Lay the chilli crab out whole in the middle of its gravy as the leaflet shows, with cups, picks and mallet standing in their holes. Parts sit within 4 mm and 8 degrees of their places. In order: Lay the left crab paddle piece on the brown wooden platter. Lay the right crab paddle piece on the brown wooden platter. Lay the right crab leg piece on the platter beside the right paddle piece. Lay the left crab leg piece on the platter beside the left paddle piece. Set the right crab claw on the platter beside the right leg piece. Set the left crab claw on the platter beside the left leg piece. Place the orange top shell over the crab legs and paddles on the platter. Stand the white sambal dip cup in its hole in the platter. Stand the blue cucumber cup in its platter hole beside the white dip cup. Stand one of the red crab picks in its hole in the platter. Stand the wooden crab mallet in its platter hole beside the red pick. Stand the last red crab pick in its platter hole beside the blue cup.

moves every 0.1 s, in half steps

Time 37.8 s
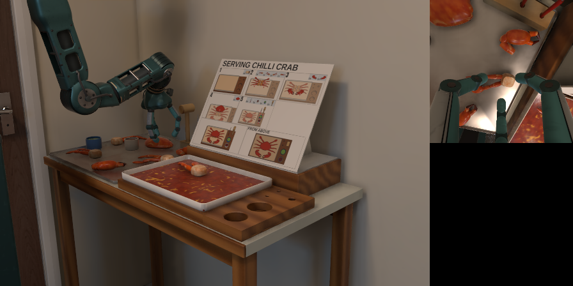C514 R455582615512599507557499418059t500462653i533519653m468519653e408541557

R513536482485508522500
R508536491491506511500
R502524497495504504500
hold
hold
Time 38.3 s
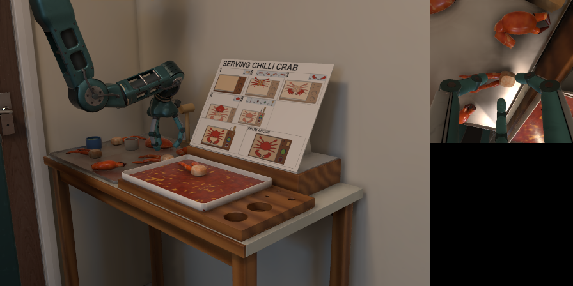C514 R456589612500600499553499415059t500462653i533519653m468519653e412540560

hold
R501518503503500499500
R500538504
R499542502502498501500
R500538500
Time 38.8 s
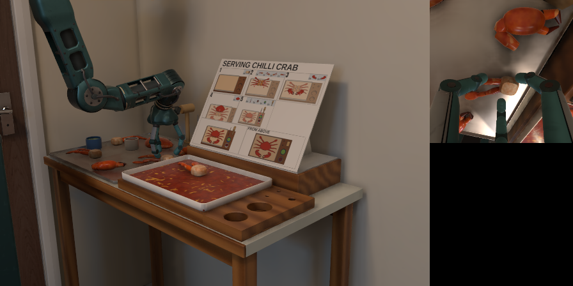C514 R456597612500600500554500416059t500462653i533519653m468519653e412540559

R500530500
R500522500
R500512500
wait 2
Rt500503500i497498500m503499500
Rt500509500i492495500m507496500
